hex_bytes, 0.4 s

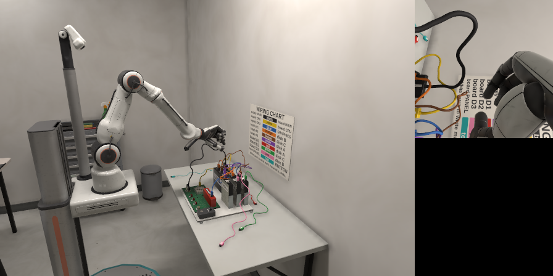R 108 517 1515, 82 57 0, 15 -21 97, 15, tips 24 41 155, 24 92 157, 9 62 105, -14 57 94, -30 56 85. Base. Camera 814, 0 29 96, 100 1 0

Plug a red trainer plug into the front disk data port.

7F881D80D82B82D833E3E800800800800800800800800800800800800800800800800800800
